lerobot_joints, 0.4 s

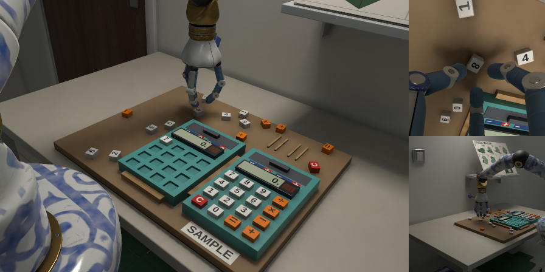R joints -40 58 -43 76 41 62 94, 604 149 869, 0 -1 -100, -23 -97 1, 29, tips 0 -22 147, 20 12 147, -19 11 147. Torso joints 535. Base. Camera 17 -328 1252, 66 51 -55, 64 -77 5
{"j1.pos": -39.9, "j2.pos": 58.4, "j3.pos": -43.4, "j4.pos": 75.8, "j5.pos": 41.1, "j6.pos": 62.2, "j7.pos": 94.4, "grip.pos": 20, "thumb_x.pos": 0.0, "thumb_y.pos": -22.4, "thumb_z.pos": 146.8, "index_x.pos": 19.8, "index_y.pos": 11.7, "index_z.pos": 146.7, "middle_x.pos": -19.4, "middle_y.pos": 10.9, "middle_z.pos": 146.7, "t1.pos": 534.5, "forward.pos": 0.0, "left.pos": 0.0, "turn_left.pos": 0.0}

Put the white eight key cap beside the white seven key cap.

{"j1.pos": -39.3, "j2.pos": 59.9, "j3.pos": -42.2, "j4.pos": 76.6, "j5.pos": 42.4, "j6.pos": 59.4, "j7.pos": 93.9, "grip.pos": 20, "thumb_x.pos": 0.0, "thumb_y.pos": -22.5, "thumb_z.pos": 146.8, "index_x.pos": 19.4, "index_y.pos": 10.9, "index_z.pos": 146.9, "middle_x.pos": -19.5, "middle_y.pos": 10.9, "middle_z.pos": 146.7, "t1.pos": 534.5, "forward.pos": 0.0, "left.pos": 0.1, "turn_left.pos": 0.0}
